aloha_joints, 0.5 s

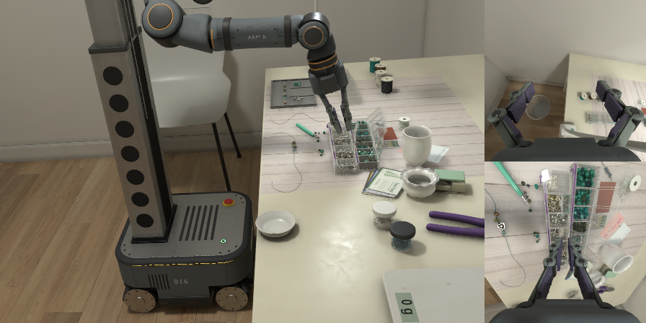R joints 7 34 80 35 -74 -95, 513 -429 72, 26 0 -97, 97 -1 26, 10. L joints 7 0 128 0 -79 -170, 576 215 351, 83 0 -56, 10 -98 15, 106. Torso joints 791. Camera 397 -1546 624, -10 86 -49, 99 6 -9
[0.120, -0.007, 2.240, -0.004, -1.377, -2.966, 1.00, 0.130, 0.586, 1.405, 0.602, -1.296, -1.655, 0.10, 0.791]

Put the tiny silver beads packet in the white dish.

[0.118, -0.005, 2.242, -0.002, -1.377, -2.965, 1.00, 0.240, 0.521, 1.286, 0.515, -1.438, -1.711, 0.10, 0.791]
